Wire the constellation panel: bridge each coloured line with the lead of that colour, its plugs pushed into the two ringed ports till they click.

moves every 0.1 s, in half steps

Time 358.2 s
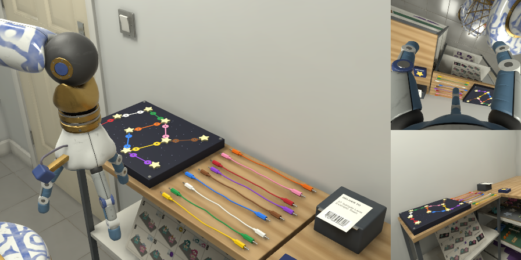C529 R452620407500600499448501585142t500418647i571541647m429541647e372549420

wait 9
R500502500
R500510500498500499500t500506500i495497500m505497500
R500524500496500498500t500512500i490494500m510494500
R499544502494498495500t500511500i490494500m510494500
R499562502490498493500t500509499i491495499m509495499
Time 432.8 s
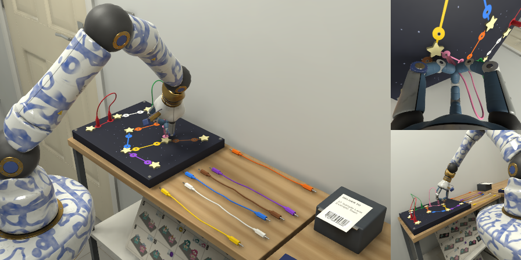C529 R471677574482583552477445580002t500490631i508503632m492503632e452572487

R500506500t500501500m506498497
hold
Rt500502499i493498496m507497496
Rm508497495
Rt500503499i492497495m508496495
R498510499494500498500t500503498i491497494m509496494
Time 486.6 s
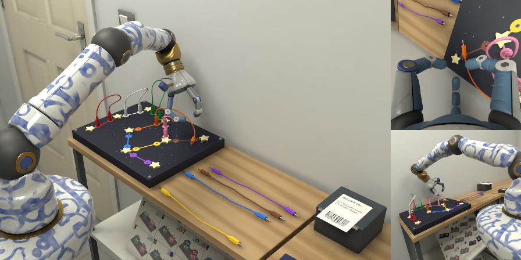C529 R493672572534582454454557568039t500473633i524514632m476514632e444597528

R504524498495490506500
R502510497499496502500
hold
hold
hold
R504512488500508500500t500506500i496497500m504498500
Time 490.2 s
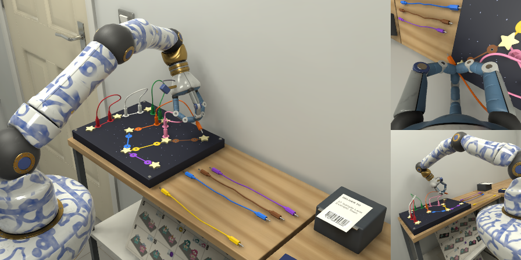C529 R495667566530585456469552580000t500493631i507504632m491503632e446591522

R479402504544532481500e475408434
R458412513550536480500
R428438526552538484500
R404464536552540487500
R388486544553540489500
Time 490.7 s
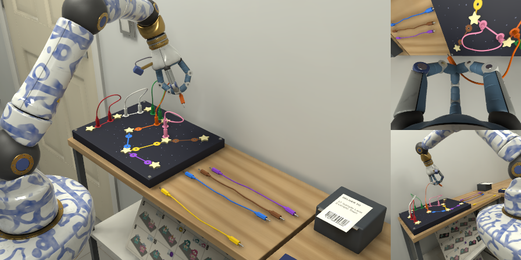C529 R483649571536592483502517599000t500493631i507504632m491503632e434568506

R381498546554540495500
R383508543553540499500
R396520540554538501500
R420546530555538503500
R446570519553536509500
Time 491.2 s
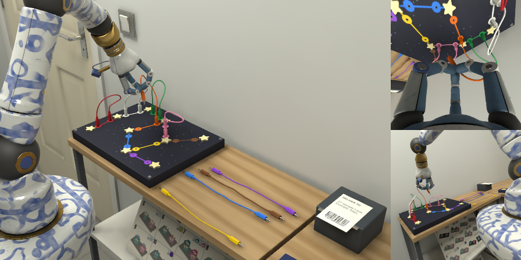C529 R452653584540589519540464584000t500493631i507504632m491503632e418559501

R473584510544530511500
R490584503536522509500e494510525
R498564499522514507500
R501540498512506504500
R503518500
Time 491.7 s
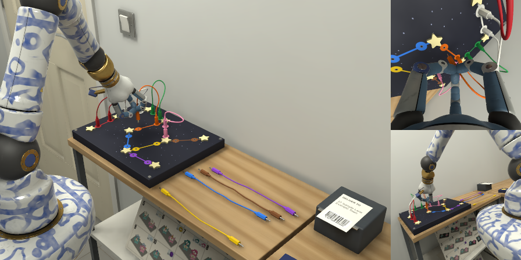C529 R448670586539584536556447563000t500493631i507504632m491503632e415560506

hold
hold
hold
R502504501499500504500
R502510501500500510500
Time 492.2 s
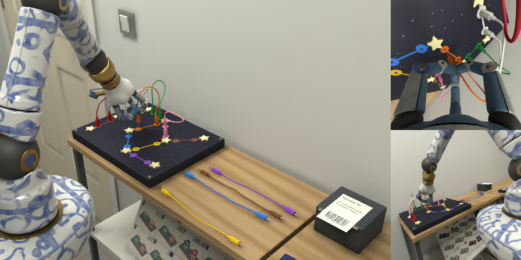C529 R449672586537585537557448563000t500493631i507504632m491503632e416561507

R502514501
R500512500
R500512500499500502500
R500510500
R500510500
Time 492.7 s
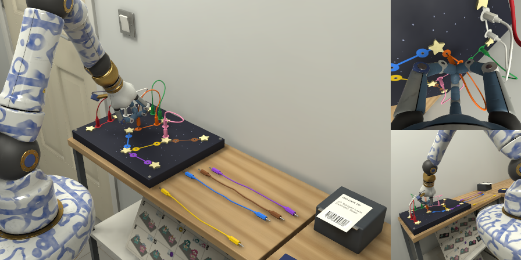C529 R449675587535586536559450563000t500493631i507504632m491503632e418562508

R500508500
hold
hold
hold
R500510500499500502500
R500518500498500503500
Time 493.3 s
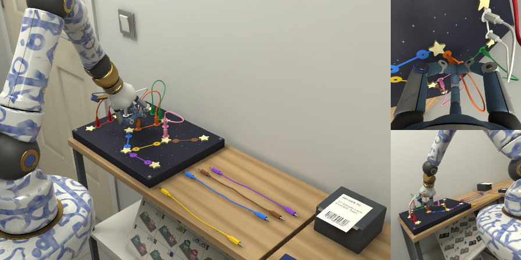C529 R449676587535587536559450563000t500493631i507504632m491504632e418563509

R500522500495500504500
R500524500
R502528501496500502500
R502530501
R503528500
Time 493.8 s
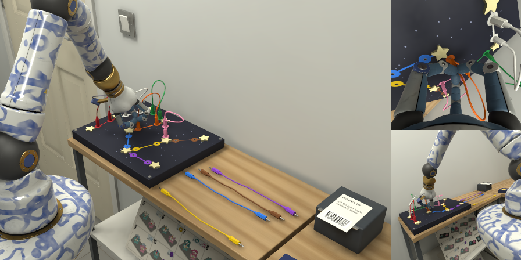C529 R448680586533588534560452565001t500494629i507506632m490505632e420565511

R504524501
hold
R506514502
R506506502
R504500501
